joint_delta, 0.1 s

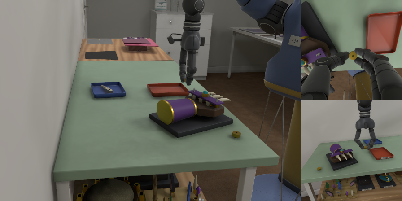R joints 131 28 -125 116 -63 26 -69, 675 -116 918, -1 -1 -100, -46 -89 1, 13, tips 0 -18 177, 15 17 178, -15 18 178. Torso joints 511. Camera 1366 749 1225, -49 -80 -34, -86 51 3

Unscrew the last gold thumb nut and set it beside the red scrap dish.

R473504509504492474691487t500511496i500492497m500493497
